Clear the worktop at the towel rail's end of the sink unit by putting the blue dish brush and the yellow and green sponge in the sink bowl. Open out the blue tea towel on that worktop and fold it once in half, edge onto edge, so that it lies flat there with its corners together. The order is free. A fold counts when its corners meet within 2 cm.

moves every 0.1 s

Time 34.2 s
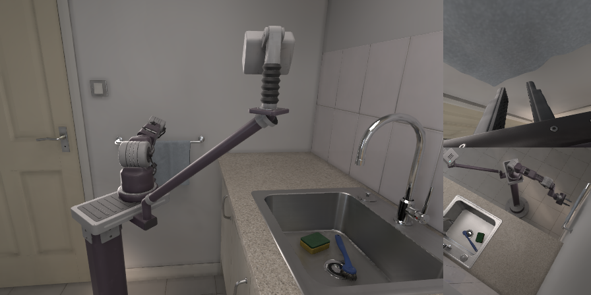C516 R385652580461555573589542515031e428556524

R479494497520510511500e497547499
R489493494518511509500e497543497
R497493493514512507500e497537496
R501495492511511506500e498530496
R503496493508509504500e498523496
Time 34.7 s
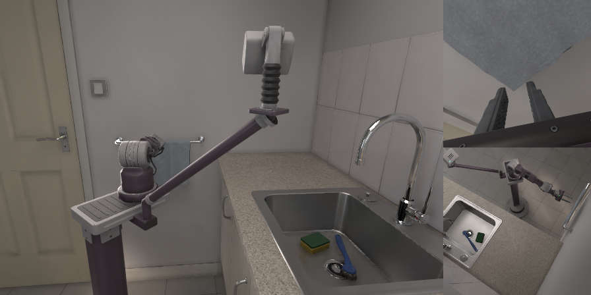C516 R380649577471528592585552511031e426575523

R503497495506506502500
R503499497503503501500
hold
hold
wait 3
R499500500
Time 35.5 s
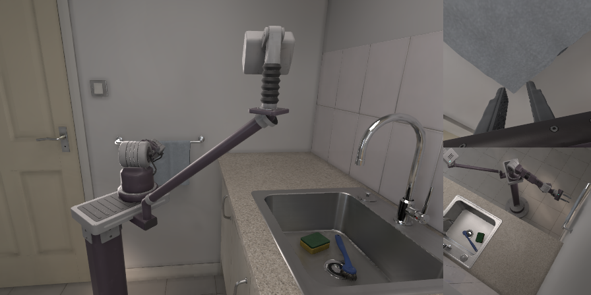C516 R381649576476522594584553509031e426579522

hold
hold
hold
R498500516
R497499531
R497499539
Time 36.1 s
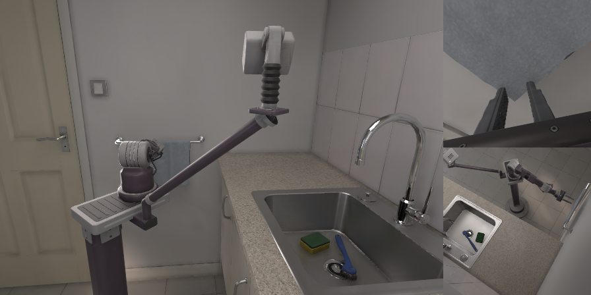C516 R380649584476522595584553509031e425579522

R497499539
R497500539
R497500538500500500497
R497500532500500500496
R498500525500500500509
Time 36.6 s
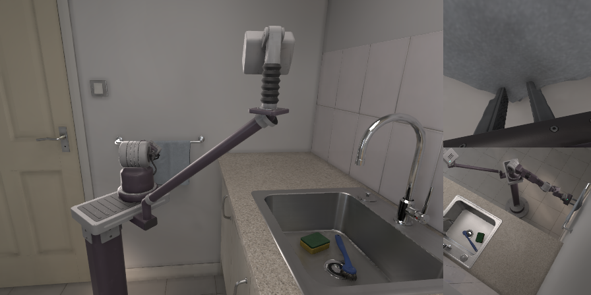C516 R378649602476522595584553509031e422581521

R498500518
R499500512
R500500506
R500500502
hold
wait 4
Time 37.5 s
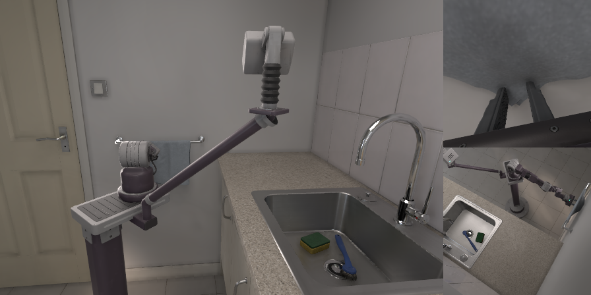C516 R377649606476522595584553509030e420583521

hold
R500500501
hold
R500500501
R500500501
hold
R500500501
